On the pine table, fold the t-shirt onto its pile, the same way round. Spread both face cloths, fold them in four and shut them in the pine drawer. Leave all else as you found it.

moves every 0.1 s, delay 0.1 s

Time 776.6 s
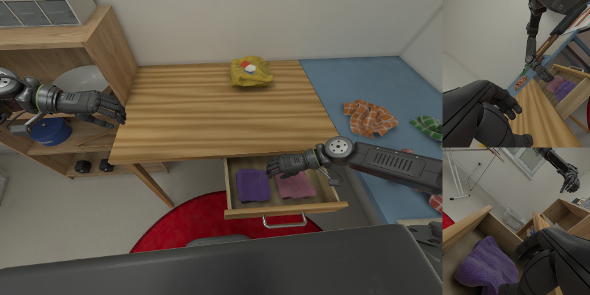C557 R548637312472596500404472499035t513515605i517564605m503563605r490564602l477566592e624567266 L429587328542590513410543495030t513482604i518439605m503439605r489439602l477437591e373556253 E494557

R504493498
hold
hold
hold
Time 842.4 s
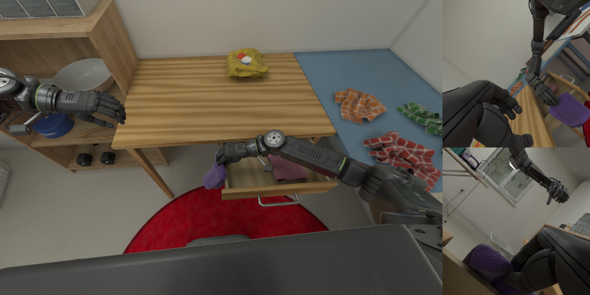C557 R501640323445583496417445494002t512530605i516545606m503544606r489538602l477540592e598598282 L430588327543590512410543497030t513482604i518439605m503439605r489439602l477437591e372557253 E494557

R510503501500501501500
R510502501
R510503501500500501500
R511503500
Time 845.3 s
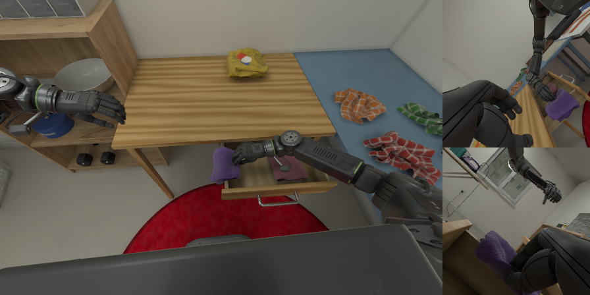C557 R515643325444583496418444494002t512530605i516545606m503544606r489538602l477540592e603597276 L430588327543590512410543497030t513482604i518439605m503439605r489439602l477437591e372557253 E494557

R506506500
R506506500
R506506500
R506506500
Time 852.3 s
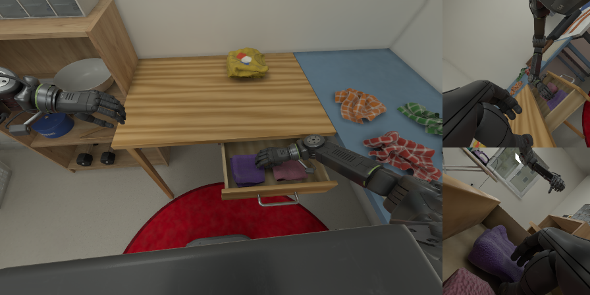C557 R542656328451587497413451494033t513516605i517562605m503562605r490562602l477564592e606594273 L430588327543590512410543497030t513482604i518439605m503439605r489439602l477437591e372557253 E494557

R505489500500500497500
R505487500
R505485500500500497500
R505484499
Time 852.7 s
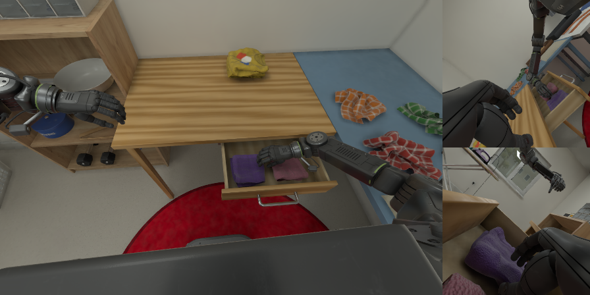C557 R544654328453588497412453494033t513516605i517562605m503562605r490562602l477564592e609592273 L430588327543590512410543497030t513482604i518439605m503439605r489439602l477437591e372557253 E494557

R504484499500500498500
R504484498500500498500
R503484498
R503483498
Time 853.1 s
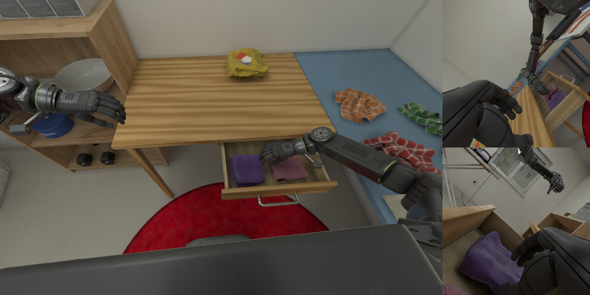C557 R545648328456590497410456494033t513516605i517562605m503562605r490562602l477564592e611588272 L430588327543590512410543497030t513482604i518439605m503439605r489439602l477437591e372557253 E494557

R503483498500501499500
R504483497500503500500
R504484496500507500500
R504485495500510500500
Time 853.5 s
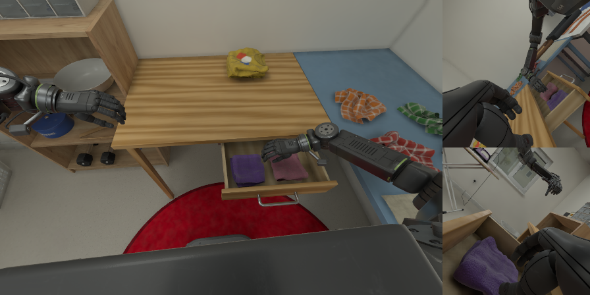C557 R547642327457590497410457495033t513516605i517562605m503562605r490562602l477564592e614584271 L430588328543590512410543497030t513482604i518439605m503439605r489439602l477437591e372557253 E494557

R504486495500511500500
R504488495500511500500
R503491496500510500500
R502494496500508500500
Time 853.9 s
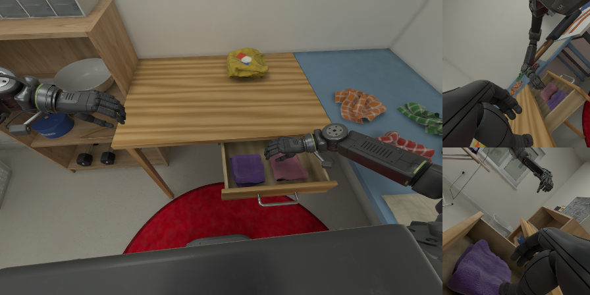C557 R548637326457590502410457506033t513516605i517562605m503562605r490562602l477564592e618579266 L430588328543590512410543497030t513482604i518439605m503439605r489439602l477437591e372557253 E494557

hold
hold
hold
hold
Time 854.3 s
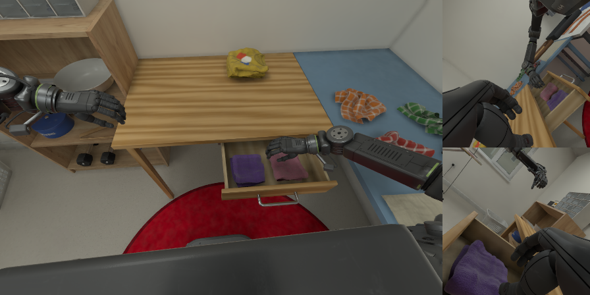C557 R548635325458590505410457512033t513516605i517562605m503562605r490562602l477564592e620577264 L430588328543590512410543497030t513482604i518439605m503439605r489439602l477437591e372557253 E494557

R501499499500502501500e502494500
R501498499500504502500
R501497498501507503500
R500497497501509503500
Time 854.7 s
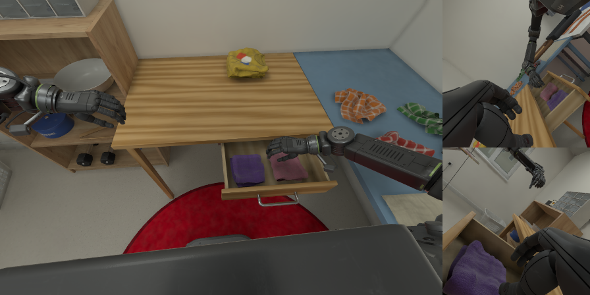C557 R548635325457590506411456515033t513516605i517562605m503562605r490562602l477564592e621576264 L430588328543590512410543497030t513482604i518439605m503439605r489439602l477437591e372557253 E494557

R501496497501512504500
R501495496501514505500
R501494495502515505500
R501494494502515505500e507492481
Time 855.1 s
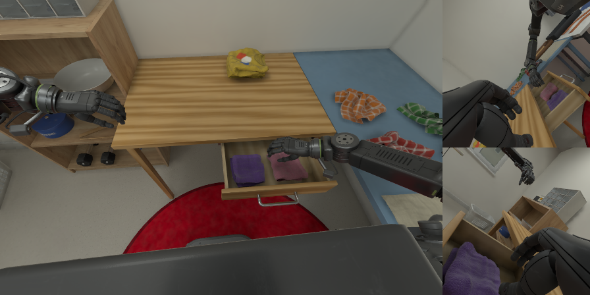C557 R548633325454588514416452526033t513516605i517562605m503562605r490562602l477564592e623573260 L430588328543590512410543497030t513482604i518439605m503439605r489439602l477437591e372557253 E494557

R501495493503515505500e506495479
R500496493503516506500e504501477
R500497492503516505500e502507473
R500498492503516505500e500513468
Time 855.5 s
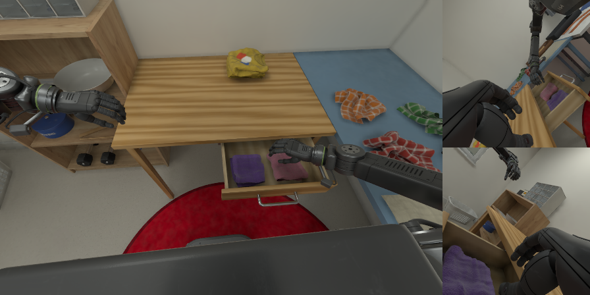C557 R548631323452584525425446538033t513516605i517562605m503562605r490562602l477564592e624571254 L430588328543590512410543497030t513482604i518439605m503439605r489439602l477437591e372557253 E494557

R501500492503516505500e497519464
R502500492503516505500e494522461
R502501491503516505500e490525458
R501501491504516505500e486527457
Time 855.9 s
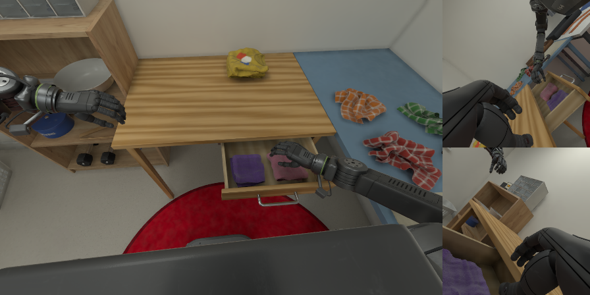C557 R548630322453581534434442548033t513516605i517562605m503562605r490562602l477564592e624577243 L430588328543590512410543497030t513482604i518439605m503439605r489439602l477437591e372557253 E494557

R501502490504516504500e483527456
R501502489505516504500e480526456
R501502488505516504500e477525456
R501501487505516504500e473524455
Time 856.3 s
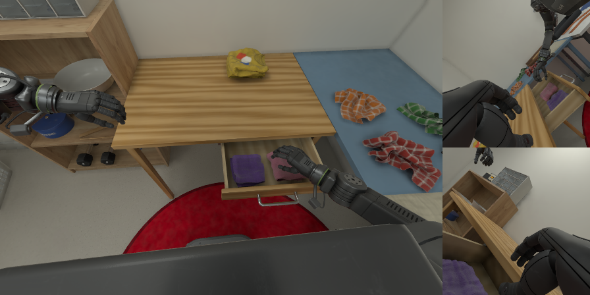C557 R549630319456577546447436556033t513516605i517562605m503562605r490562602l477564592e618586229 L430588328543590512410543497030t513482604i518439605m503439605r489439602l477437591e372557253 E494557

R501501487505516504500e468523454
R501501486504516503500e463522454
R501502485504516503500e459520454
R501502483504516502500
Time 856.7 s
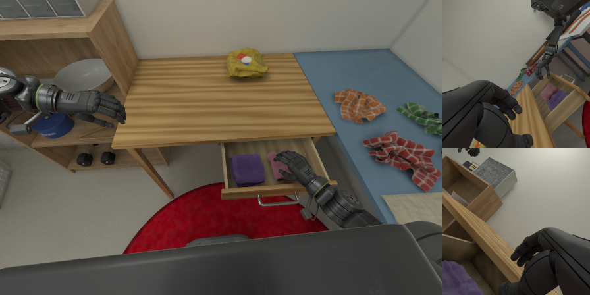C557 R549630315463572559462431561033t513516605i517562605m503562605r490562602l477564592e608594214 L430588328543590512410543497030t513482604i518439605m503439605r489439602l477437591e372557253 E494557

R500502481504516502500
R500503478505516502500
R501504474505517502500
R502506470505517501500
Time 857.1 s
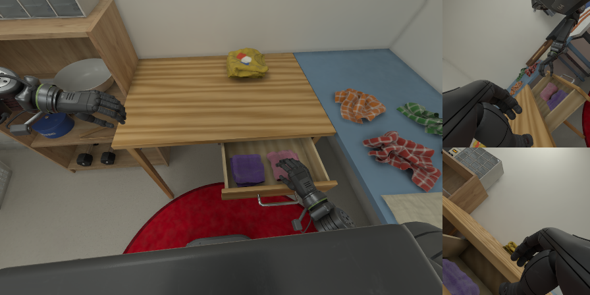C557 R550630310472569567474428564033t513516605i517562605m503562605r490562602l477564592e591600199 L430588328543590512410543497030t513482604i518439605m503439605r489439602l477437591e372557254 E494557

R502507468503516501500
R502509469502514501500
R503511472501511501500e444485474
R503514474499509501500e460484481
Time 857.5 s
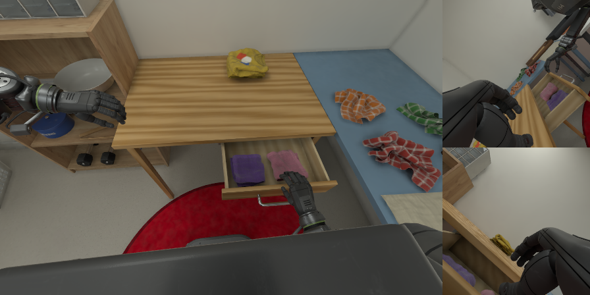C557 R550632300485565574487424564033t513516605i517562605m503562605r490562602l477564592e565599184 L430588328543590512410543497030t513482604i518439605m503439605r489439602l477437591e372557254 E494557

R504517476498507501500e475485486
R504520478497505500500e484487490
R505523481496504500500e490490493
R504525483496504499500e494493495
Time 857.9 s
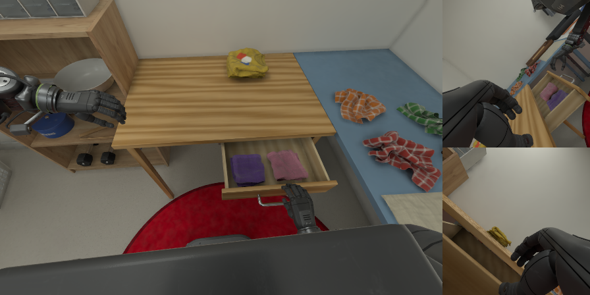C557 R551638292491567574493426566033t513516605i517562605m503562605r490562602l477564592e554594179 L430588328543590512410543497030t513482604i518439605m503439605r489439602l477437591e372557254 E494557

R504526485495504499500e498496497
R503526487495503499500e501498498
R503525490494502499500e505499499
R502522493494502499500e507500501
